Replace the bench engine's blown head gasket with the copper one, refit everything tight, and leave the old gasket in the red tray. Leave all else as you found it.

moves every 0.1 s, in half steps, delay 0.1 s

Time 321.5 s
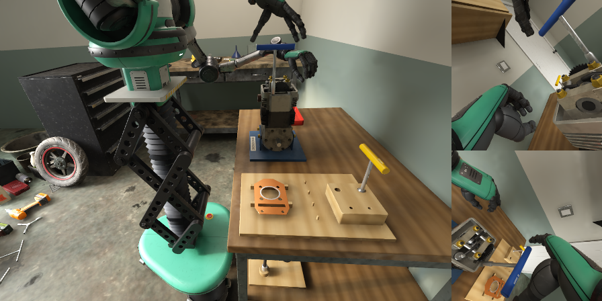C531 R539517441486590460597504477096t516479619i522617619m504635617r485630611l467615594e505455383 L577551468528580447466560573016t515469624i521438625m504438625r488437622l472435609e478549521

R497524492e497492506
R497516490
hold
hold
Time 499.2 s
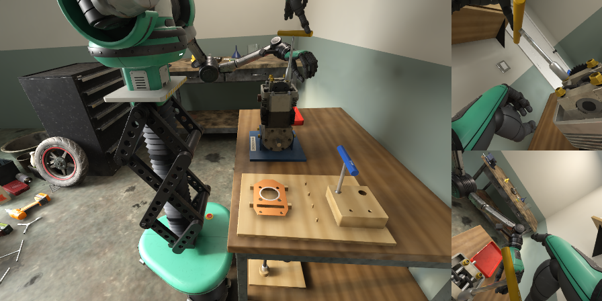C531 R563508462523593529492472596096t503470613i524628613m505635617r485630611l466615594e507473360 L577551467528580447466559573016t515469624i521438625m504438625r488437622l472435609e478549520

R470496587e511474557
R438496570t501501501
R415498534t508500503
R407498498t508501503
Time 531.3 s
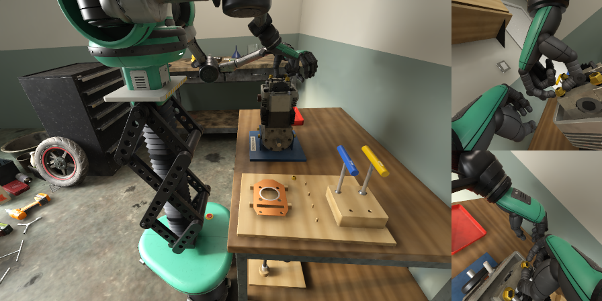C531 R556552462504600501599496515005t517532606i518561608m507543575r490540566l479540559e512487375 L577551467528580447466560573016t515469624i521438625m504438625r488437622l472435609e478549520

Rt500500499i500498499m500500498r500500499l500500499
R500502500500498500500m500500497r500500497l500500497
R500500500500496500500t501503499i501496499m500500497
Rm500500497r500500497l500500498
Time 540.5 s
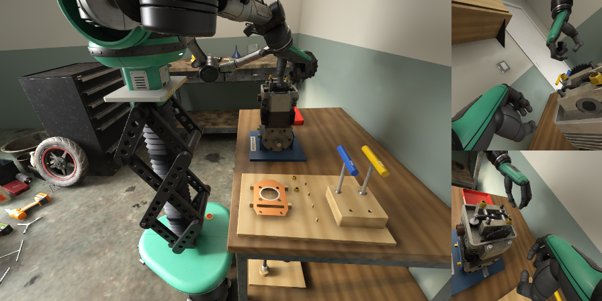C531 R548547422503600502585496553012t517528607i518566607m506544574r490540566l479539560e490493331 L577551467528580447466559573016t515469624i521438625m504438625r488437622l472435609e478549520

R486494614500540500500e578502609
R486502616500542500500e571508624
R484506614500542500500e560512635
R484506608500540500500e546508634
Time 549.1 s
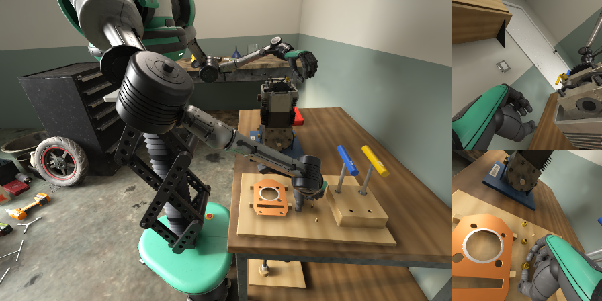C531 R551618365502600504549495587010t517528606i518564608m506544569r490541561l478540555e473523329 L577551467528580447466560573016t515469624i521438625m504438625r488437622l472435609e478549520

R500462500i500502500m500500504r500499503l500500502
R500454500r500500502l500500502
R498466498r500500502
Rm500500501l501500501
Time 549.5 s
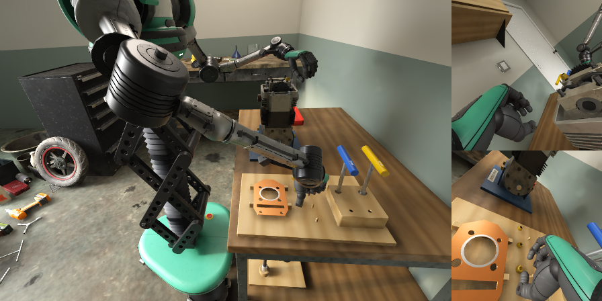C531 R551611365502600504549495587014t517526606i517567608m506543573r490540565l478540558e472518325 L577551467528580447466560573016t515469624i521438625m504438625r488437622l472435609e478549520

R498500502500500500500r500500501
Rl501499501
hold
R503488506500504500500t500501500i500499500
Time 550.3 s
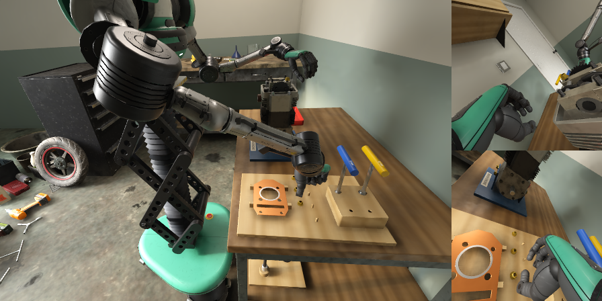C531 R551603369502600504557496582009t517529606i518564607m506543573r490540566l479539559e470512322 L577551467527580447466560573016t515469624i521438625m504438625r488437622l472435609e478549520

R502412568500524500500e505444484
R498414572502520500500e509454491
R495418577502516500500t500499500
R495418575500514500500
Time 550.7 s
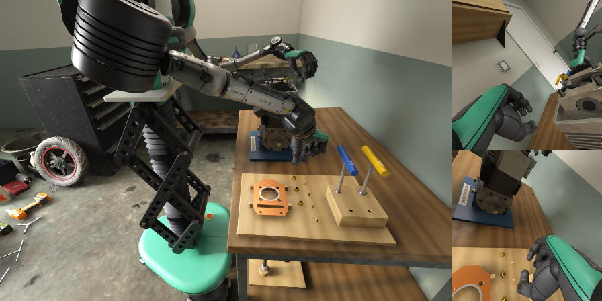C531 R552588381503600503567496574010t517529607i518565608m506543574r490540566l479539560e471504320 L577551467528580447466560573016t515469624i521438625m504438625r488437622l472435609e478549520

R495418575500514502500
R497416575500514502500
R495418577500514500500
R495418577500514500500
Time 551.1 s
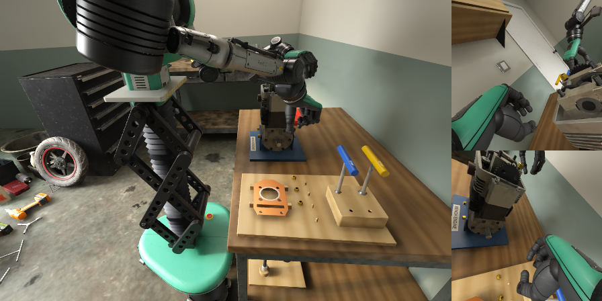C531 R550570397503600503575496566011t517528606i518565608m506543574r490540566l479539560e475500321 L577551467527580447466560573016t515469624i521438625m504438625r488437622l472435609e478549520

R495418577502514500500
R495418577502514502500e545482526
R495420579500514500500e551476532
R500430584500518500500
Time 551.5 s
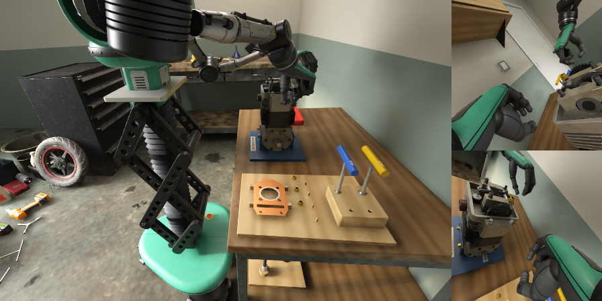C531 R549556411503600503580496560011t517528606i518565608m506543574r490540566l479539560e481498324 L577551467528580447466560573016t515469624i521438625m504438625r488437622l472435609e478549520

R509448596500524500500
R517472603500530502500
R524490606500532500500
R523504602500534500500e570508606
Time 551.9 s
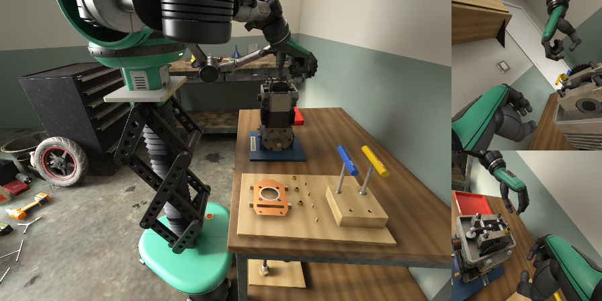C531 R551545432503600502590497544011t517528606i518565608m506543574r490540566l479539560e499497342 L576551467528580447466559573016t515469624i521438625m504438625r488437622l472435609e478549520

R523508594502532500500e558504605
R516514571502524500500e537508581
R507526537500512498500
R503528510
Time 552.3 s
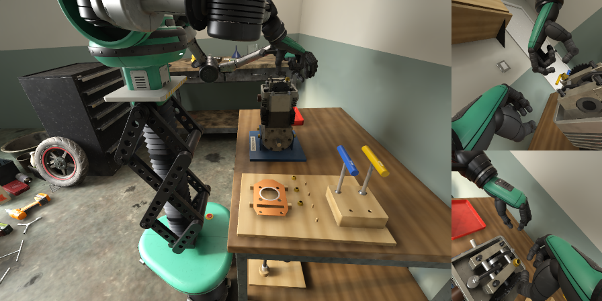C531 R555547449502600501596497526011t517528606i518565608m506543574r490540566l479539560e507498358 L577552468527580447466560573016t515469624i521438625m504438625r488438622l472435609e478549520

hold
R500504498
hold
hold
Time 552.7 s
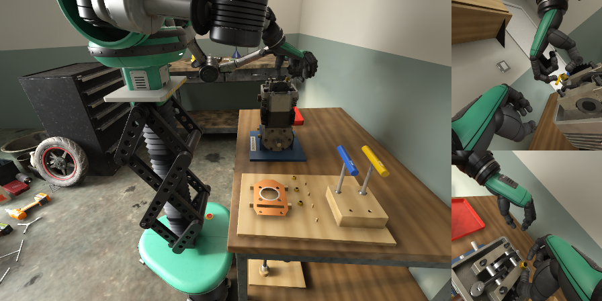C531 R555550449503600501597496526011t517528606i518565608m506543574r490540566l479539560e507499358 L577551467528580447466559573016t515469624i521438625m504438625r488437622l472435609e478549520

R500508502500496500500t500503500i500497500
R500514504500494502500t500505500i500495500
R500514502500494502500i500495500
Rt500503500i500496500
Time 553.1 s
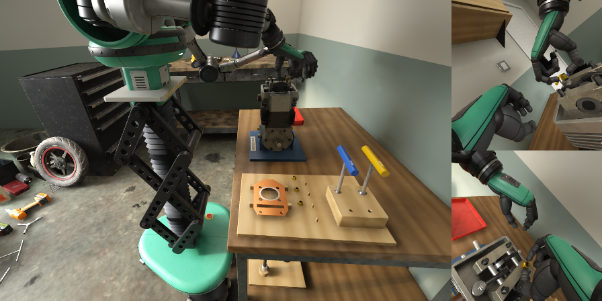C531 R555552450503600501596497528006t517532607i518562608m506543574r490540566l479539560e507500358 L577551468528580447466560573016t515469624i521438625m504438625r488437622l472435609e478549520

R500500498500496500500t500498499i500499499
Rt500501498i501496498m500500499r500500498l500500498
Rt500503498i501495497m500500497r500500497l501500497
R500500500500498500500r500500497
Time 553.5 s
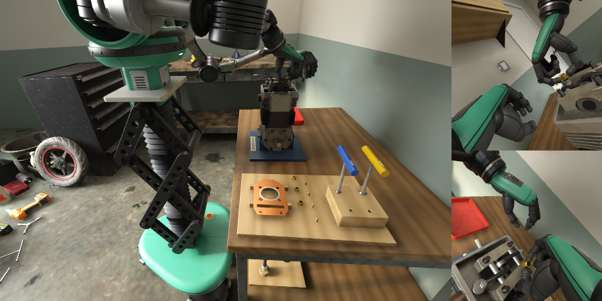C531 R555552450502600501595497530004t518532606i518560608m506543574r490540566l479539559e507500358 L577551468528580447466560573016t515469624i521438625m504438625r488437622l472435609e478549520

R500500500500496500500t500503499m500500497r500500497l501501497
R500500500500492500500i500497500m500500497r500500497
R502500500500466500500m500500497r500500497l500500498
R502500500500438500500m500500497r500501498l500501498
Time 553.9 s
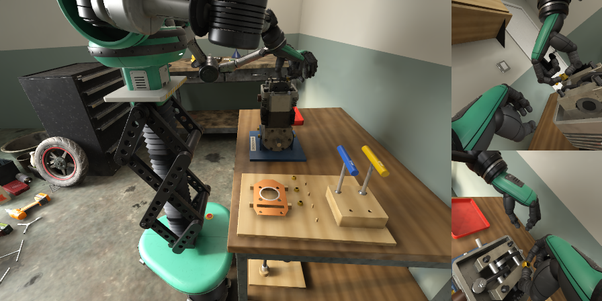C531 R555552450502600502594497533002t518534605i518559607m506543570r490540562l479540556e507500357 L576551467528580447466560573016t515469624i521438625m504438625r488437622l472435609e478549520

R502502498500418500500m500501499l500500499e489478465
R502502498502412500500
R502500500502410500500m500500501l500500501
R502500500502410500500i501496498r500501501
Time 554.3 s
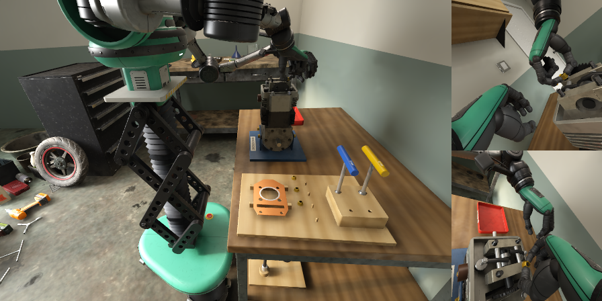C531 R555551450501600503562497578002t518534605i518559608m506544568r490541560l479540554e505497352 L577551468528580447466560573016t515469624i521438625m504438625r488437622l472435609e478549520

R502498500502410500500
R500498500502408500500
R500498502502412500500r500500499
R498496502502424500500
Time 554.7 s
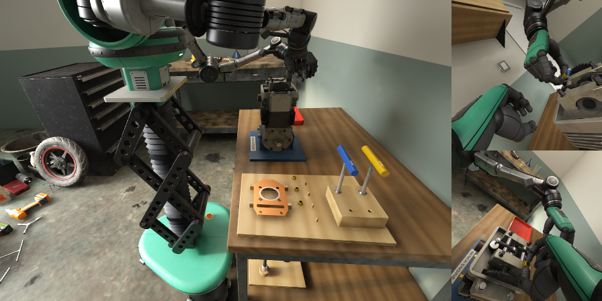C531 R556551450500600504505496600002t518534605i518560608m506544568r490542561l478541555e507502359 L577551468528580447466560573016t515469624i521438625m504438625r488437622l472435609e478549520

R498494502502440500500t500501500
R498492500500456500500e512492541
R498492500500470500500
R498488498500482500500t500501499m500500499l500500499
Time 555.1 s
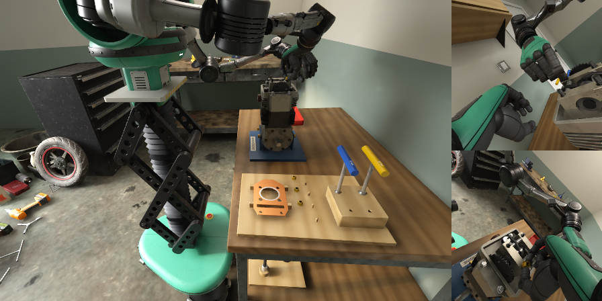C531 R555550451499600505467495594002t518534606i519559608m506544568r490541560l478541555e509502368 L577551468528580447466560573016t515469624i521438625m504438625r488437622l472435609e478549520

R498486498m500501498r500501499
R500484500t500501499i500498499
R500486500
R500490500
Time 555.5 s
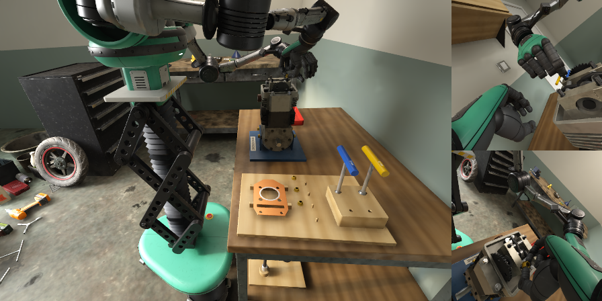C531 R555548451498600505462495592003t518534606i519559607m506544566r490542559l478541554e510501368 L577551467527580447466560573016t515469624i521438625m504438625r488437622l472435609e478549520

Rm500499501r500499500
hold
hold
R494498478500510500500
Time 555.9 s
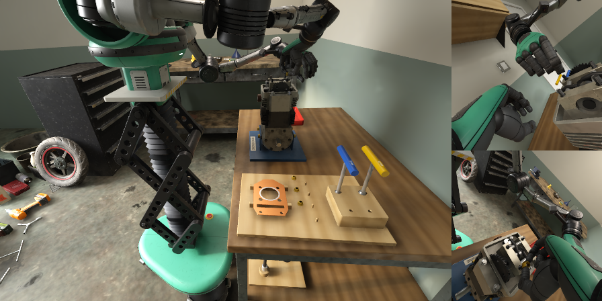C531 R555546451498600505462495592002t518534606i518559607m506544567r490541559l478540554e510500368 L577551467528580447466560573016t515469624i521438625m504438625r488437622l472435609e478549520

R488496453500524500500
R481494423500538500500
R475492406500546502500e449492380
R473496396500550500500i500497499e435486377
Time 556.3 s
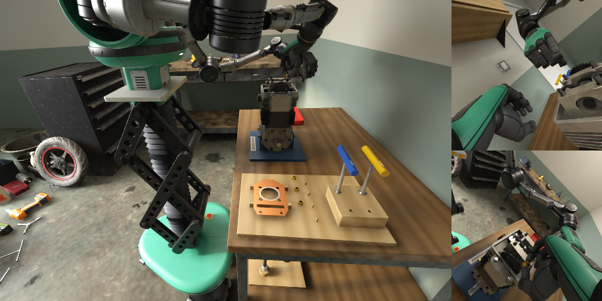C531 R552546438499600505484495599002t518534606i518559607m506544567r490541559l478540554e503500350 L577551468527580447466560573016t515469624i521438625m504438625r488437622l472435609e478549520

R474502394500550500500t500502499m500501499r499501499l501500499e425486386
R481524399500542502500
R489546405500534502500
R496562410500526500500
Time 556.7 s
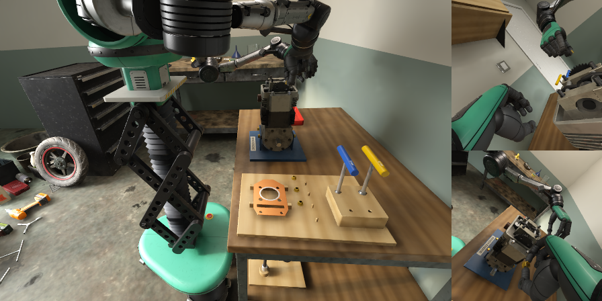C531 R549548420500600505512495599003t518534606i518559608m506544566r490542558l479541553e492499334 L576551467528580447466560573016t515469624i521438625m504438625r488437622l472435609e478549520

R500568412500522500500
R502572413498520500500t500501499i500498499
R502572415498518500500t500500499r500500501l500500501
R500572416498518500500m500499501e460506476
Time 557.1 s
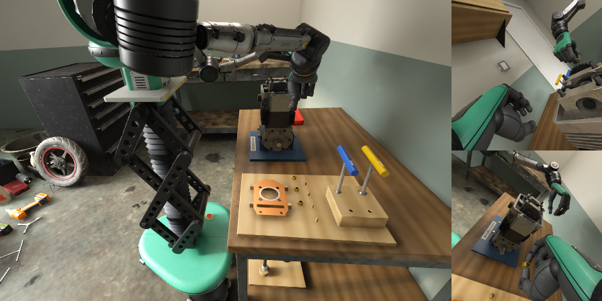C531 R549562402501600505527495596003t518534606i518559608m506545566r490542558l479541553e481503325 L577551467527580447466560573016t515469624i521438625m504438625r488438622l472435609e478549520

R500574416500520500500
R502572415500520500500
R502574415500520500500t500501500
R502572415500520500500i500497499
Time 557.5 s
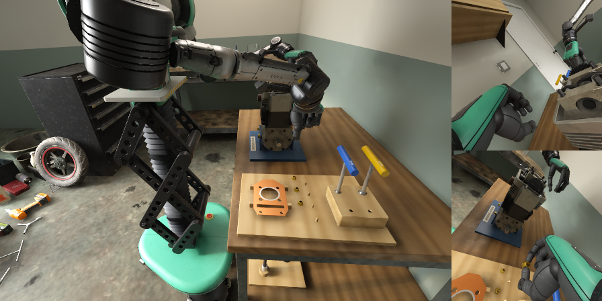C531 R549577385502600505540495592003t518533606i518559608m506544567r490542559l478541554e473505321 L577551467528580447466560573016t515469624i521438625m504438625r488437622l472435609e478549520

R500572416500520500500t500502499m500501499r500500499l501500499
R500570416500518498500
R500572416500516498500
R499578420t500501499i500498498
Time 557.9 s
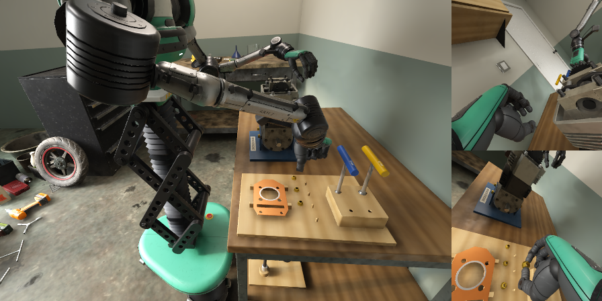C531 R550591368502600505552495586003t518533606i518559608m506544566r490542559l479541553e467508319 L577551467528580447466560573016t515469624i521438625m504438625r488437622l472435609e478549520

R500582428498502500500t500500499m500499501r500500501l500500501
R496584438498494500500
R496580450500488500500t500501499i500497498m500500501e523540530
R497570468500490500500t500502499m500500499r500500499l500500499
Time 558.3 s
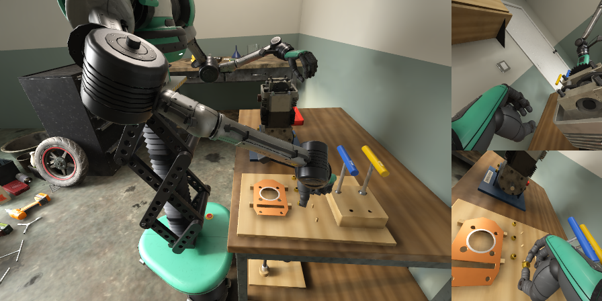C531 R550608354502600505552495585003t518533606i518559607m507544567r490542559l478540554e467516322 L577551467528580447466560573016t515469624i521438625m504438625r488437622l472435609e478549520

R501556486t500503499i500496499
R500540498498498500500i501496499m500500499
R498526500m500501499
R500512500r500501499
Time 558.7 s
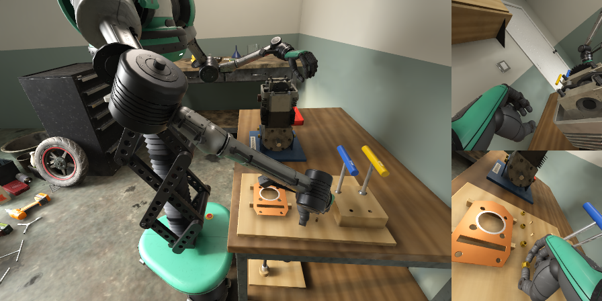C531 R549619351502600504549495587003t518533606i518559608m507544566r490542558l478540553e472523329 L577551467528580447466560573016t515469624i521438625m504438625r488437622l472435609e478549520

Rt500502499
Ri500497498r500500501
Rt500501499m500499501
Rm500499502l501500501
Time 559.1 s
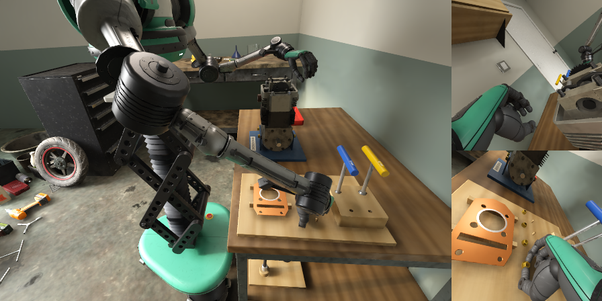C531 R549620351502600504549495587003t518533606i518559608m507545565r490542559l478540553e472524329 L577551467528580447466560573016t515469624i521438625m504438625r488437622l472435609e478549520

Ri500499500m500500501
R500500500500496500500t500500501i501500500m500501499r500500499l500500499
R500498500t500499500i500501500l499500499
R500498500500500500500t500498500i500502500
